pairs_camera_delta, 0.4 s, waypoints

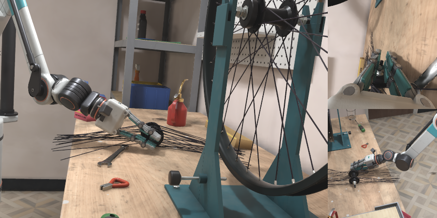R -35 87 977, 86 51 -2, -51 86 8, 16. Camera 275, 10 -98 -15

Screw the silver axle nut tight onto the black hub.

position x=+4 y=-3 z=+1 rotation rx=-3.2 ry=-4.5 rz=+24.5 grip=-16
